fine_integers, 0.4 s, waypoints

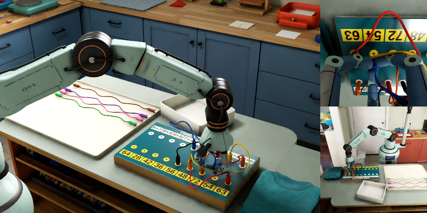R 376 -525 875, 1 0 -100, 49 87 0, 8, tips 0 -10 130, 12 4 132, -12 4 132. Base. Camera -552 -984 1669, 71 50 -49, 57 -82 -2
37599,-52494,87516,8018,30292,-31,782,0,-993,12975,1213,448,13176,-1208,443,13172,0,0,0

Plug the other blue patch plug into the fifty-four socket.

37599,-52420,86899,8024,30285,-23,0,0,-97,12343,-568,-343,11816,495,-339,11822,-9,-15,0
